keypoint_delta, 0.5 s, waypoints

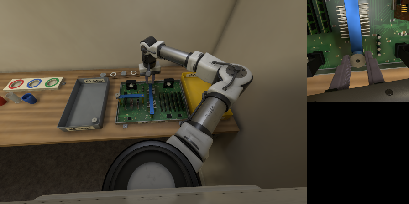R -20 512 517, 0 100 0, -98 0 -18, 25. Base. Head -2 54. Camera 1410, 0 81 58, 100 0 0

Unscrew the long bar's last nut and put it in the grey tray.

R501500500505500526495500474 B500500500
